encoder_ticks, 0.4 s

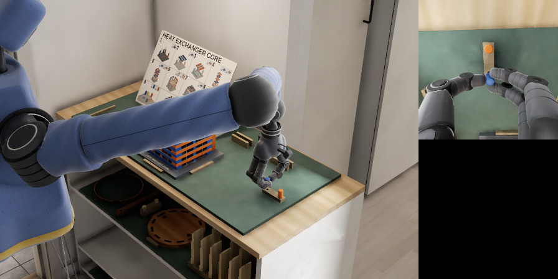R joints 116 36 -125 104 -68 16 -35, 774 -237 50, 0 0 -100, -99 -16 0, 3, tips 0 -14 158, 15 12 160, -15 10 160. Torso joints 609. Camera -184 -1652 1247, 40 75 -52, 89 -46 0
3373,2458,630,3230,1280,2227,1653,3,0,-14,158,15,12,160,-15,10,160,609

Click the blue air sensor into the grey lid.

3441,2427,668,3261,1242,2295,1706,0,0,-13,158,15,8,158,-15,9,160,609
